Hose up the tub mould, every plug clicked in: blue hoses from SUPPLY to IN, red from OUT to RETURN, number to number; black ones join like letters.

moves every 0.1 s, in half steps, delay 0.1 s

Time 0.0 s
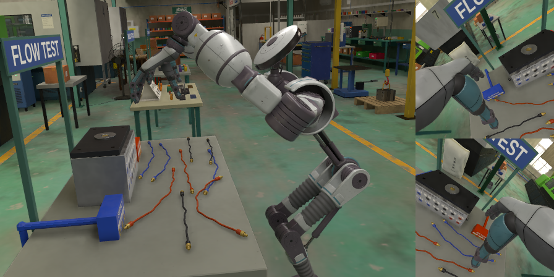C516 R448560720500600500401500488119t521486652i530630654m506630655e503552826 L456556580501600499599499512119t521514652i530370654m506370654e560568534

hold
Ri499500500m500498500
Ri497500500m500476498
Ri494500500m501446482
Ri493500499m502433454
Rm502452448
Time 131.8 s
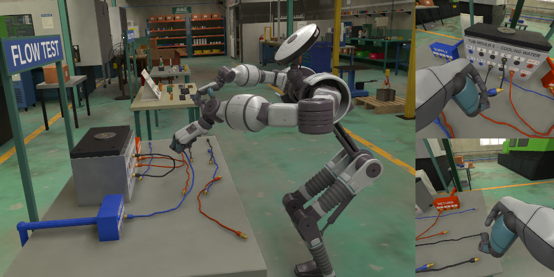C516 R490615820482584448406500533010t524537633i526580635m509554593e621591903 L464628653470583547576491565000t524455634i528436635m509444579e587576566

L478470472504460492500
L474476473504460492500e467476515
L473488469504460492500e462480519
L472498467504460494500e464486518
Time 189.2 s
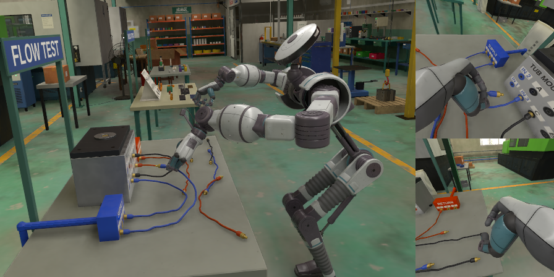C516 R490615820482584449406500533010t524537633i526580635m509554593e621591903 L454637618436574521504476597000t524453634i528434636m509444579e582588568

L467520490505460503500
L465528490504464501500
L461536490503470501500
L454544490501478502500
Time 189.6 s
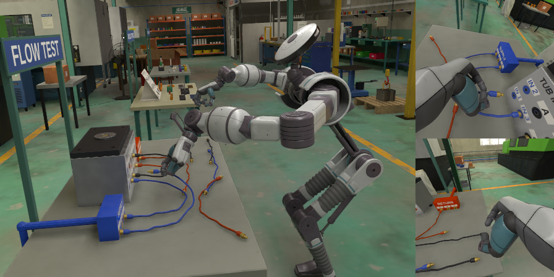C516 R490615820482584449406500533010t524537633i526580635m509554593e621591903 L447641615432573507479472594000t524453634i528434636m509444579e570590574

L451550493501486502500
L454548494
L463538496
L474524498
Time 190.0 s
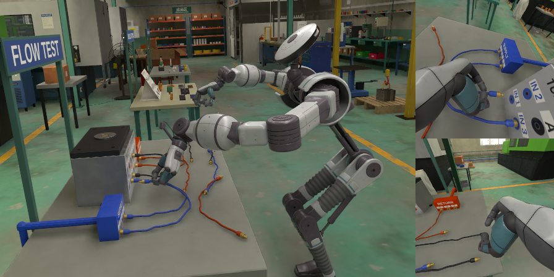C516 R490615820482584449406500533010t524537633i526580635m509554593e621591903 L438651613431572501471471591000t524453634i528434636m509444579e562594579

L487512498
L494504500
hold
hold
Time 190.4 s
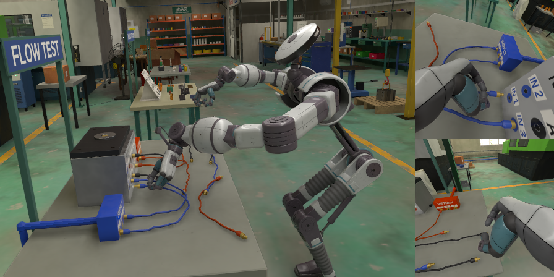C516 R490615820481584448406499533010t524537633i526580635m509554593e621591903 L435653613431572501472471591000t524453634i528434636m509444579e561595580

hold
hold
L494500502
L487500504500498500500
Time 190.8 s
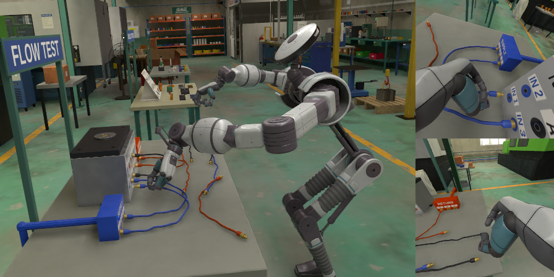C516 R490615820482584448406500533010t524537633i526580635m509554593e621591903 L435653613430572501472471591000t524453634i528434636m509444579e561595580

L479502507
L475502508
L478502505e485494511
L484500501
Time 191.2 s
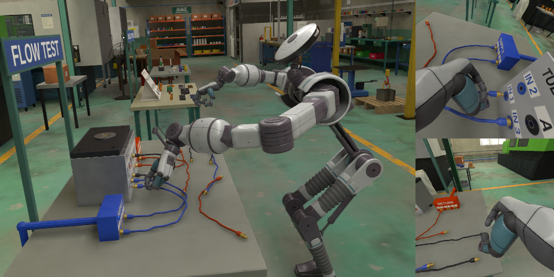C516 R490615820482584448406500533010t524537633i526580635m509554593e621590903 L431654614431572501471471591000t524453634i528434636m509444579e557595583

L489498499
L493500498
hold
hold
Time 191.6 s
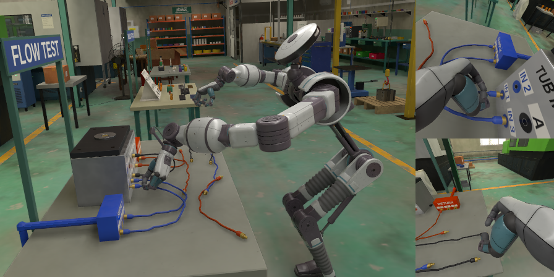C516 R490615820481584448406499533010t524537633i526580635m509554593e621590903 L429654614431572501471471591000t524453634i528434636m509444579e556595584

hold
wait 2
L494500500
L489500499
L485500501
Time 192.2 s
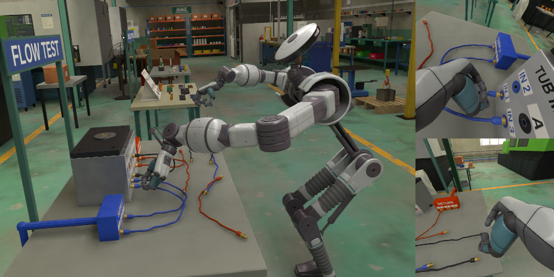C516 R490615820481584448406499533010t524537633i526580635m509554593e621590903 L429654614430572501471471591000t524453634i528434636m509444579e556595584

L483500499
L481500500
L478500499
L477502499
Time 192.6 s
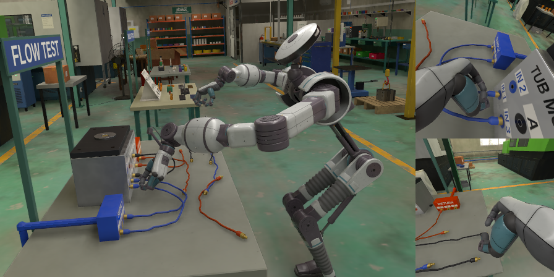C516 R490615820481584448406499533010t524537633i526580635m509554593e621590903 L426653614430572501471471591000t524453634i528434636m509444579e554595586

L478502499
hold
hold
hold
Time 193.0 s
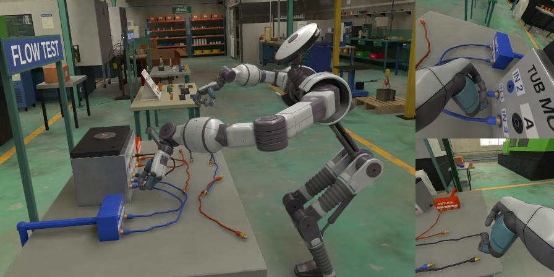C516 R490615820481584448406499533010t524537633i526580635m509554593e621590903 L425653614431572501471471591000t523453634i528434636m509444579e554595586

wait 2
L492504501
L496504501
L500504500
L503502501
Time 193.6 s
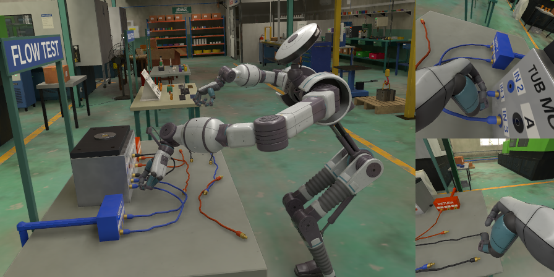C516 R490615820481584448406499533010t524537633i526580635m509554593e621590903 L426653614430572501471471591000t523453634i528434636m509444579e554595586

L503502501
hold
hold
hold
hold
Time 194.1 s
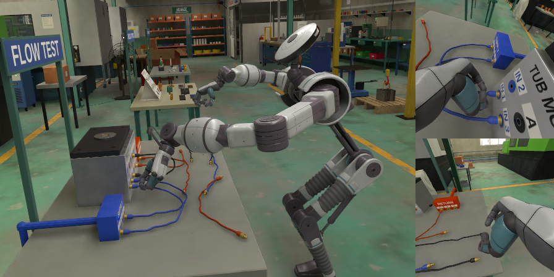C516 R490615820481584448406500533010t524537633i526580635m509554593e621590903 L426654614430572501471471591000t523453634i528434636m509444579e554595585

L498502501t504486492i503514491m500500501
Lt502495496i501503495m500501506
L498502501t502506499i499491498m500501511
Lt501510500i498487499m499499509
L506494498t501512501i498486501m500500504
L515484499t500507501i499493501m500500503
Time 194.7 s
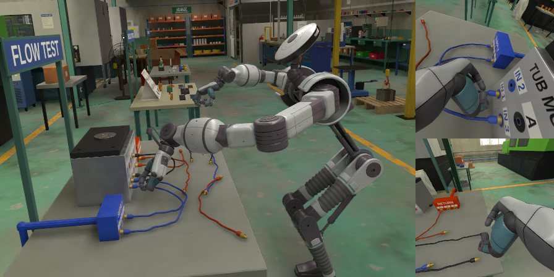C516 R490615820482584448406500533010t524537633i526580635m509554593e621590903 L426654614431572501471471591004t524459633i527424635m508445589e554595585

L525470504500502500500t500502500m500500502
L534458514500508500500m500500504
L544442525497516499500
L553430533497522497500
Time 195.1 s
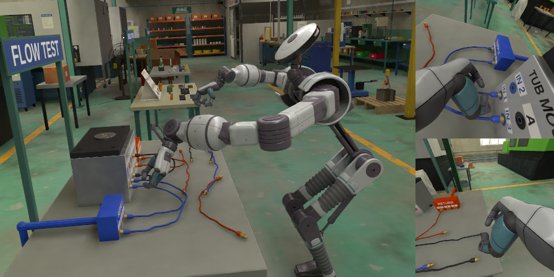C516 R490615820482584448406500533010t524537633i526580635m509554593e621590903 L432647616430572503474471592011t524463633i526420635m509445592e559592581

L554420543495528497500e539462472
L553420552495532497500e538460475
L550424561494534496500
L545434567496534495500
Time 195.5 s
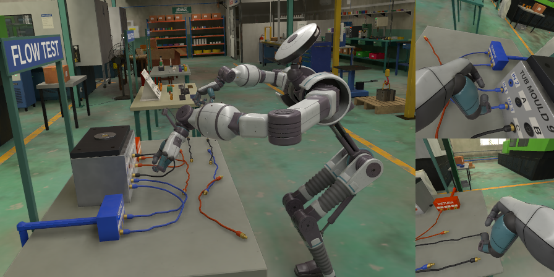C516 R490615820482584448406500533010t524537633i526580635m509554593e621591903 L442632625433573513492475597010t524463633i526420635m509445593e567585576

L537450578496534495500
L529468587495536497500
L521482601495536497500
L516492606495534497500e474490517
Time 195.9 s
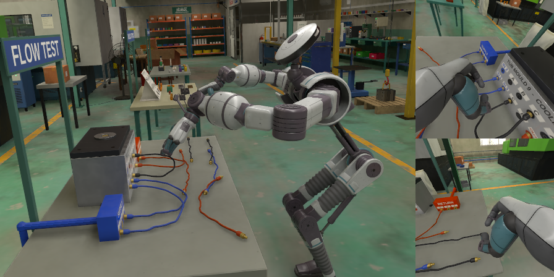C516 R490615820482584448406500533010t524537633i526580635m509554593e621591903 L450623642439575525515479597010t524463633i526420635m509445593e568582576

L514498611495534497500e467488521
L514500611494534500500e468492519
L514502611494536500500e464496525
L513500609494534500500e461496528
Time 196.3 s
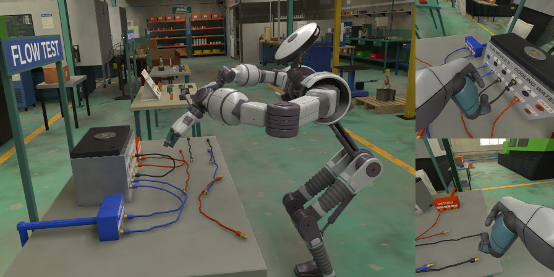C516 R490615820482584448406500533010t524537633i526580635m509554593e621590903 L454622665447577535536483592010t524463633i526420635m509445593e560581580

L514498611496534499500e460494530
L514502611496534499500e460498530
L514498611496536501500e459496535
L514500611494536502500e456498538
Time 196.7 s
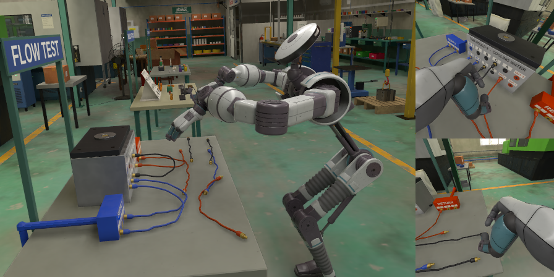C516 R490615820482584448406500533010t524537633i526580635m509554593e621590903 L457622688457579543557487581010t524463633i526420635m509445593e552580587

L514500611494534502500e454496540
L512500612494534502500e454492545
L512496612497534503500
L513502609497534503500
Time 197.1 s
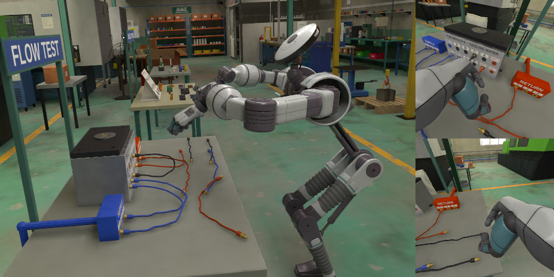C516 R490615820482584448406499533010t524537633i526580635m509554593e621590903 L460622710467581549575491566010t524463633i526420635m509445593e542578597

L514512605497534503500
L512524599495534504500e461508547
L513544590497534503500e467516540
L512560580497534503500
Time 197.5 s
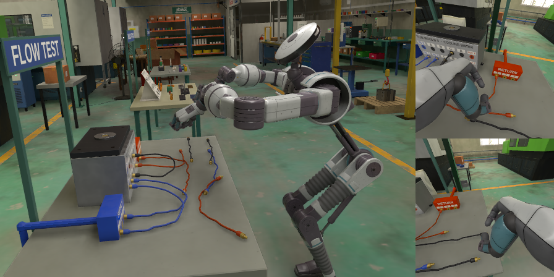C516 R490615820482584448406500533010t524537633i526580635m509554593e621590903 L463625732477582553588495547010t524463633i526420635m509445593e534580606

L512580568497534503500
L509588558497532505500
L504590549499528504500e487550519
L494584540499522504500e488544521
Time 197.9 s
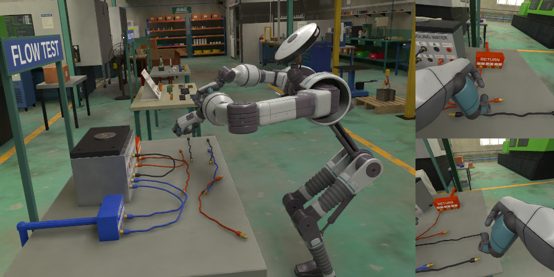C516 R490615820482584449406500533010t524537633i526580635m509554593e621590903 L466641746487583554597498525010t524463633i526420635m509445593e530589612

L487568525499514503500
L484556516500508500500
L485534505
L490520501
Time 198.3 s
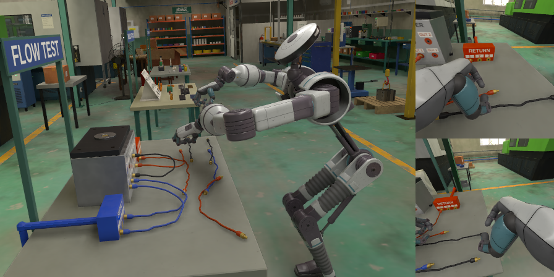C516 R490615820481584448406500533010t524537633i526580635m509554593e621590903 L464652751491583555599500516010t524463633i526420635m509445593e528594615

L496506499501500502500
hold
hold
hold
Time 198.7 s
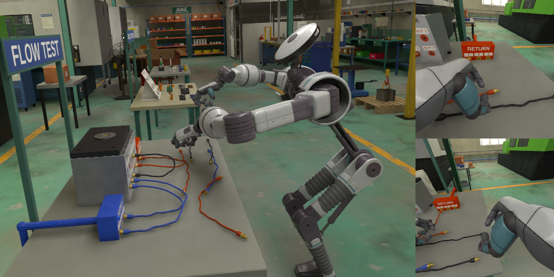C516 R490615820481584448406500533010t524537633i526580635m509554593e621590903 L463655751491583555599500516010t524463633i526420635m509445593e528596615

hold
L498508501500498500500
L497518503500496500500
L491532505500494500500
L487540506500494500500
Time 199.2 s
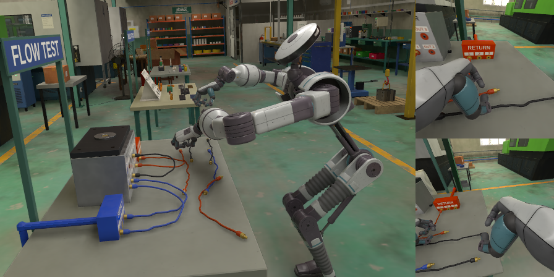C516 R490615820481584448406499533010t524537633i526580635m509554593e621590903 L462658751490583555598500518010t524463633i526420635m509445593e528598616

L485540505500494500500
L486532503
L490520501
L492512501e497502505
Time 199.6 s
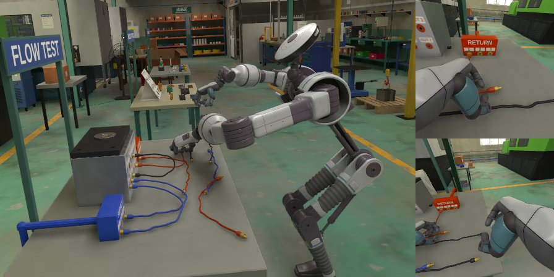C516 R490615820482584448406500533010t524537633i526580635m509554593e621590903 L460665752489583555598500521010t524463633i526420635m509445593e527603619

Le497496503
hold
hold
hold
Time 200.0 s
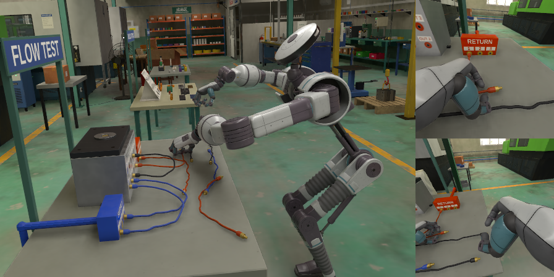C516 R490615820482584448406500533010t524537633i526580635m509554593e621590903 L459666752488583555598500521010t524463633i526420635m509445593e527602619

hold
L500502500t500497500i500503500
L500504500t500496500i500505500
Lt500496500
Lt500497500i501505500
